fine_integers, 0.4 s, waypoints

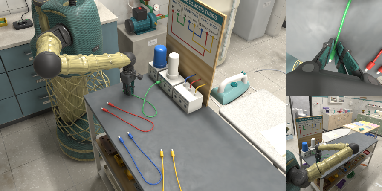R 538 -97 19, -1 0 -100, 6 -100 0, 14. Camera 1343 -1105 1122, -43 62 -66, 82 57 1
53841,-9691,1916,31379,897,-154,1378

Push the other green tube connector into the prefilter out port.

53843,-9613,2562,31390,623,-152,0
